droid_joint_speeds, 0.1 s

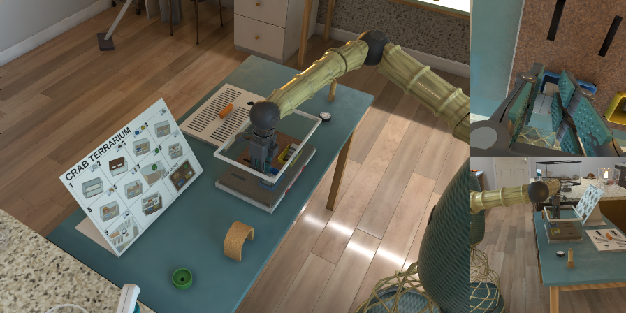R joints 101 25 82 101 99 85 77, 712 43 102, 1 0 -100, -4 -100 0, 21. Torso joints 490. Base. Camera 303 890 1102, 36 -61 -71, -86 -51 0

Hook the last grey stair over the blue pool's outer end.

[-0.04, 0.00, -0.04, 0.02, -0.05, -0.06, 0.01, 0.84, 0.000, 0.000, 0.000, 0.00]
